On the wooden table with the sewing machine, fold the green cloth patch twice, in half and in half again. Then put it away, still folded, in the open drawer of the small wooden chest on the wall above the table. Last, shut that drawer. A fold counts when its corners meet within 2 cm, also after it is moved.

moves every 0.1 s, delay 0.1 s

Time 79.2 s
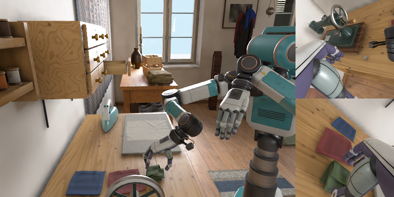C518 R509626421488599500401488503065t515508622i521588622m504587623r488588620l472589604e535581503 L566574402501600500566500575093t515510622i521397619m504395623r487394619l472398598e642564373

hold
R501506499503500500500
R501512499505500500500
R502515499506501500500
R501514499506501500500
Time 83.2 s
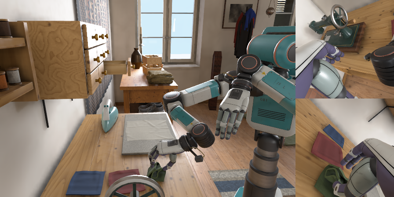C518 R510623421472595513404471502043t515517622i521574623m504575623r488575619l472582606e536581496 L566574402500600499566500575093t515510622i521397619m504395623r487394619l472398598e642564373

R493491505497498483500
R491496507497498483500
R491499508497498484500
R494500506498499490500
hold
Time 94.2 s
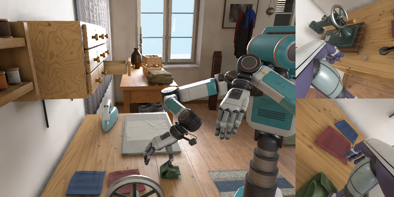C518 R511625428487599505402488485083t515498622i521596621m504597623r487597620l472596602e535580511 L566574402500600499566500575093t515510622i521397619m504395623r487394619l472398598e642563373

hold
hold
hold
hold
hold
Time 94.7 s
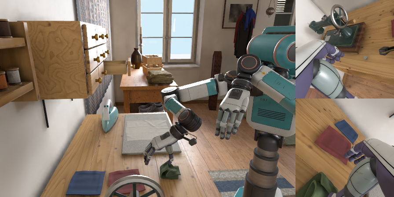C518 R511625428487599505402488485083t515498622i521596621m504597623r487597620l472596602e535580511 L566574402500600499566500575093t515510622i521397619m504395623r487394619l472398598e642563373

hold
hold
hold
hold
hold
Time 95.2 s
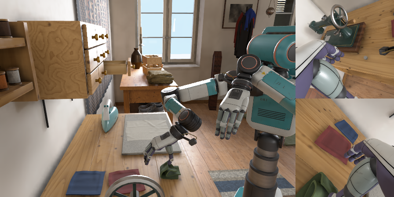C518 R511625428487599505402488485083t515498622i521596621m504597623r487597620l472596602e535580511 L566574402500600499566500575093t515510622i521397619m504395623r487394619l472398598e642563373

hold
hold
hold
hold
hold
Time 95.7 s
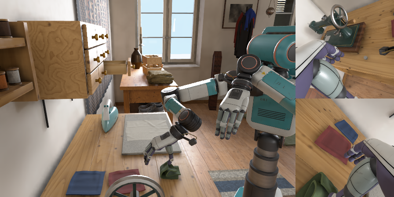C518 R511625428487599505402488485083t515498622i521596621m504597623r487597620l472596602e535580511 L566574402500600499566500575093t515510622i521397619m504395623r487394619l472398598e642563373

hold
hold
hold
hold
hold
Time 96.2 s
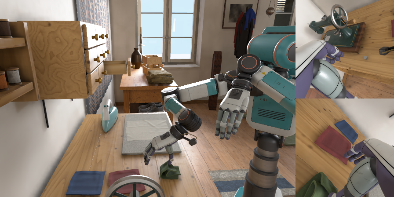C518 R511625428487599505402488485083t515498622i521596621m504597623r487597620l472596602e535580511 L566574402500600499566500575093t515510622i521397619m504395623r487394619l472398598e642563373

hold
Lt503498501i500498499
Lt528483502i501491496m500493498r500498499
Lt553453492i503476486m500480494r499492497l498496498
Lt555426473i505470479m500470487r497475485l494490493
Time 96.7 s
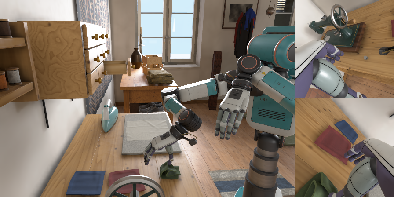C518 R511625428487599505402488485083t515498622i521596621m504597623r487597620l472596602e535580511 L566574402501600499566500575092t544493624i522386614m504387621r487392618l471398598e642563373

Lt524413456i504475479m500465478r496473481l491485487
Lt491430459i503486486r496476480l491485485
Lt478460477i501495494m501487488r498487486
Lt482484492i500501501m501499498r499497497l498498498
Lt494500504i501508508m500516513r500504504
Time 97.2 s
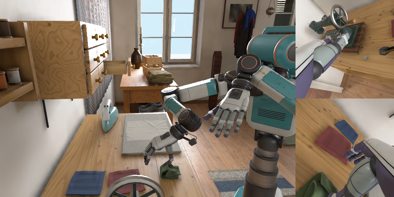C518 R511625428487599505402488485083t515498622i521596621m504597623r487597620l472596602e535580511 L566574402500600499566500575028t560399576i527361594m505352599r483360595l461380582e642563373

Lt492509511i502514513m500568524r502542523l502517514
Lt486516516i502523518m501605495r506590509l509555519
Lt478518513i502518513m501594466r508600473l517580496
Lt481513508m501552456r507568452l516568471
Lt488508503i500507503r503526462l515536464
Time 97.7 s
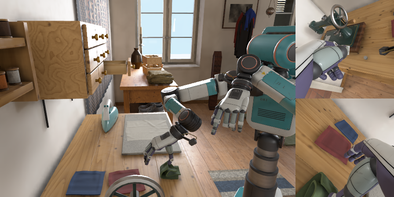C518 R511625428487599505402488485083t515498622i521596621m504597623r487597620l472596602e535580511 L566574402500600500566500575000t536417594i529385614m505467588r491468587l475461588e642563373

Lt497503501r501505488l507510481
Lt500503500m500501492r500502494l502502494
Lt500502501r500501497l501501497
Lt500502500
Lr500500498l501500497
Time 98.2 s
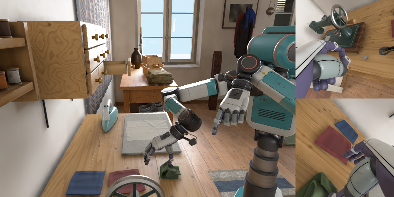C518 R511625428487599505402488485083t515498622i521596621m504597623r487597620l472596602e535580511 L566574402500600499566500575000t533422595i529390615m505471574r492474570l481472567e642563373

Lt500500499r500500498
Ll501500498
hold
hold
hold
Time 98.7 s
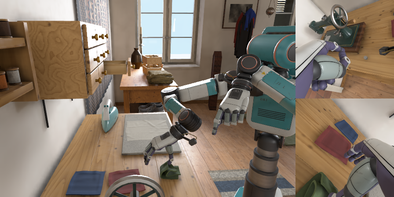C518 R511625428487599505402488485083t515498622i521596621m504597623r487597620l472596602e535580511 L566574402500600499566500575000t533422594i529390615m505471574r492474569l481472564e642563373

hold
hold
hold
hold
hold
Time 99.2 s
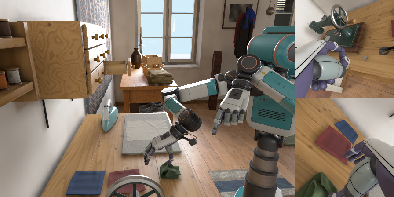C518 R511625428487599505402488485083t515498622i521596621m504597623r487597620l472596602e535580511 L566574402500600499566500575000t533422594i529390615m505471574r492474569l481472564e642563373

hold
hold
hold
hold
hold
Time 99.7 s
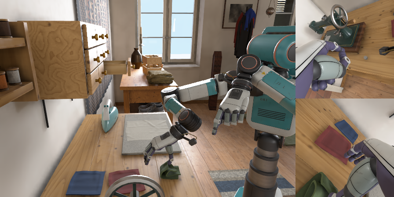C518 R511625428487599505402488485083t515498622i521596621m504597623r487597620l472596602e535580511 L566574402500600499566500575000t533422594i529390615m505471574r492474569l481472564e642563373

hold
hold
hold
hold
hold
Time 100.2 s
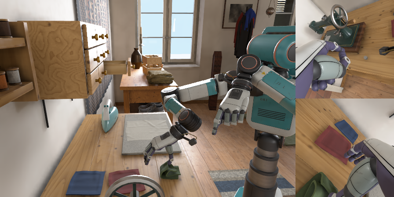C518 R511625428487599505402488485083t515498622i521596621m504597623r487597620l472596602e535580511 L566574402500600499566500575000t533422594i529390615m505471574r492474569l481472564e642563373

hold
hold
hold
hold
hold
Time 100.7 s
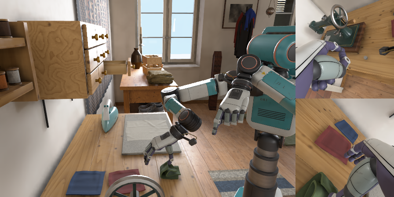C518 R511625428487599505402488485083t515498622i521596621m504597623r487597620l472596602e535580511 L566574402500600499566500575000t533422594i529390615m505471574r492474569l481472564e642563373

hold
R502500499 L502502500500501500500
R502500497500495500500 L503508499499508501500e504498497
R502500496500490500500 L504515498499514502500e514497490
R503500496500489501500 L505517497499517502500e517499489
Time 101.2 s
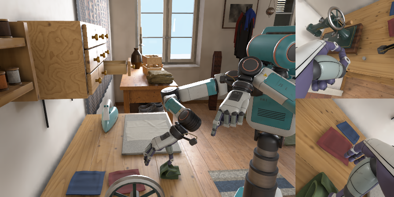C518 R511625427487599504403488480083t515498622i521596621m504597623r487597620l472596602e535580511 L566576402500600498572501570000t533422594i529390615m505471574r492474569l481472564e644563372

R503500496500489501500 L504518497499518502500e515505491
R503501496500488500500e500495512 L503518496499518502500
R504500496500488500500 L503518496499518502500
R504499496500489500500 L502517496499517502500
R504501496500489500500 L501519496499517502500
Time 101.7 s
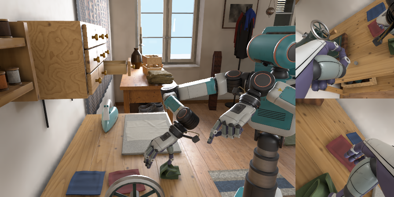C518 R512625424486599501410487458083t515498622i521596621m504597623r487597620l472596602e535578516 L567586400495600497592506539000t533422594i529390615m505471574r492474569l481472564e659569364

R503501496500488500500 L500519495499518502500
R504500496500488500500 L500518496499518503500
R505500496500489500500 L499517495499517503500
R504500496500490500500 L498517495499517502500
R503500498499493500500 L498517496499518502500
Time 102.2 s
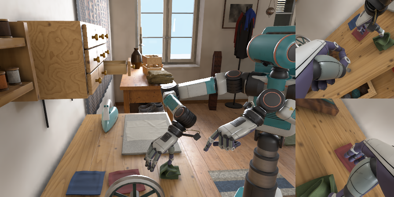C518 R513625422486599498421488441083t515498622i521596621m504597623r487597620l472596602e535577520 L565595398491600497599510509000t533422594i529390615m505471574r492474569l481472564e666575363

L497518496499518502500
R502501500500500500500 L496518496499517502500
L495517496499517502500
L494517497499518502500
L493517498498518502500
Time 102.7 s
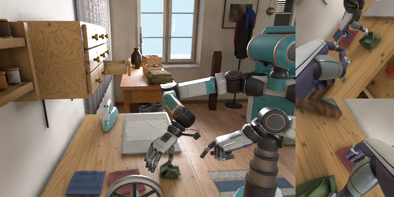C518 R513625421486599497423487438083t515498622i521596621m504597623r487597620l472596602e535577521 L562605395487599499596513475000t533422594i529390615m505471574r492474569l481472564e670581363

L492520501498517502500
L490524504499517502500
L486529507500518503500
L483532511500518503500
L482533513499518502500
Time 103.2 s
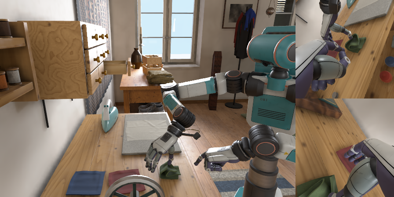C518 R513625421486599497423487438083t515498622i521596621m504597623r487597620l472596602e535577521 L554620398483598503580516442000t533422594i529390615m505471574r492474569l481472564e662589368

L482532514499517502500
L484529513500515502500
L488523511500513502500e470502517
L494512506e479496510
L499503501499502501500e487496506
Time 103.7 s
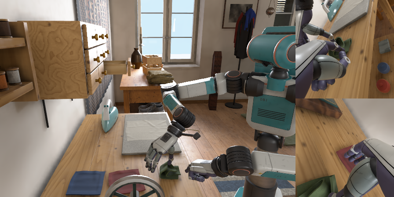C518 R513625421486599497423487438083t515498622i521596621m504597623r487597620l472596602e535577521 L545633405481598507562518424000t533422594i529390615m505471574r492474569l481472564e651593376

hold
hold
hold
hold
hold
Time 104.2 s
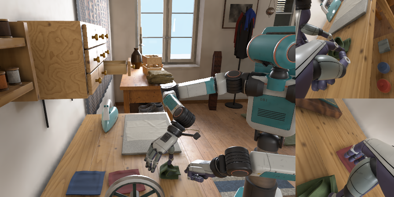C518 R513625421486599497423487438083t515498622i521596621m504597623r487597620l472596602e535577521 L546633404481598507562517423000t533422594i529390615m505471574r492474569l481472564e651593376

L503501500
hold
hold
hold
hold
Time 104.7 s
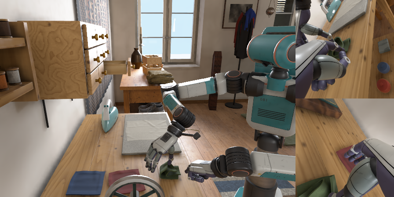C518 R513625421486599497423487438083t515498622i521596621m504597623r487597620l472596602e535577521 L546633404481598507562517423000t533422594i529390615m505471574r492474569l481472564e651593375

hold
hold
hold
hold
hold
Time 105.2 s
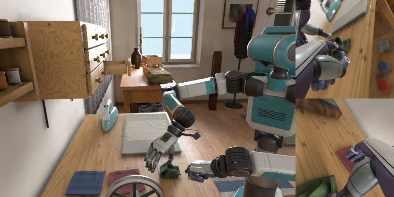C518 R513625421486599497423487438083t515498622i521596621m504597623r487597620l472596602e535577521 L546633404481598507562517423000t533422594i529390615m505471574r492474569l481472564e651593375

hold
hold
hold
hold
hold
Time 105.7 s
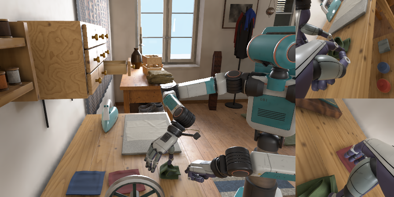C518 R513625421486599497423487438083t515498622i521596621m504597623r487597620l472596602e535577521 L546633404481598507562517423000t533422594i529390615m505471574r492474569l481472564e651593375

hold
L498504505
L495508509
L494510511
L494510511
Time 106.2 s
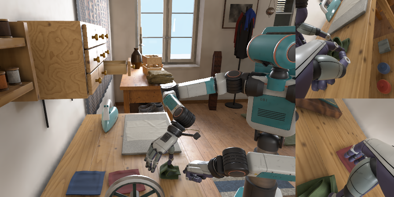C518 R513625421486599497423487438083t515498622i521596621m504597623r487597620l472596602e535577521 L544635407481598507562517423000t533422594i529390615m505471574r492474569l481472564e649594377

L495509509
L496508507
L497509505
L498508504
L500505502
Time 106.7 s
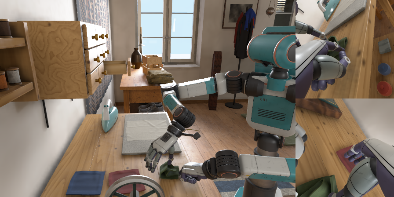C518 R513625421486599497423487438083t515498622i521596621m504597623r487597620l472596602e535577521 L540640411481598507562518423000t533422594i529390615m505471574r492474569l481472564e645596381

hold
hold
Li500501501
hold
Li500502501
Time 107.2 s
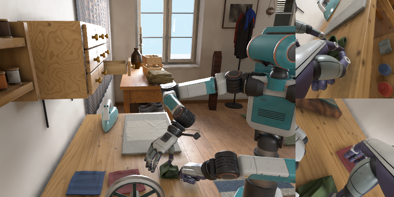C518 R513625421486599497423487438083t515498622i521596621m504597623r487597620l472596602e535577521 L540641411481598507562518423000t533422594i529388615m505471574r492474569l481472564e645597381

hold
hold
hold
Li500503501
hold
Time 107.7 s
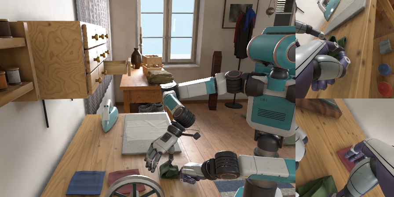C518 R513625421486599497423487438083t515498622i521596621m504597623r487597620l472596602e535577521 L540641411481598507562518424000t533422594i529389615m505471574r492474569l481472564e645597381

hold
hold
Li500503502
L502501500
Li500504502
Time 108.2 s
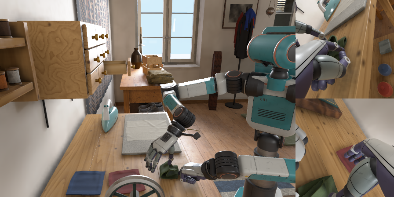C518 R513625421486599497423487438083t515498622i521596621m504597623r487597620l472596602e535577521 L540640411481598507562518424000t533422594i529389616m505471574r492474569l481472564e645597381

hold
Li500503501
hold
hold
R503500500
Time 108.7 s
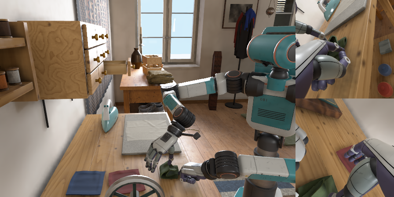C518 R513625421486599497423487438083t515498622i521596621m504597623r487597620l472596602e535577521 L540640411480598507562518424000t533422594i529390616m505471574r492474569l481472564e645597381

R510501502 L502503500i500503501
R518503505
R521504506 L503503499
R520506505
R516509504
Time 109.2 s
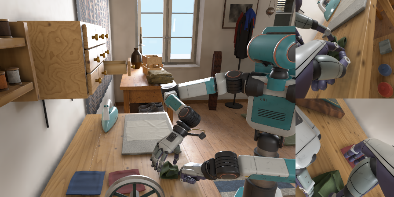C518 R520626423486599497423487438083t515498622i521596621m504597623r487597620l472596602e535578522 L540641411480598508562518424000t533422594i529389615m505471574r492474569l481472564e645597381

R511511502e501500504
R506513501 Li500504501
R504513501
R500511501 Li500505501
R496506500 L502502500
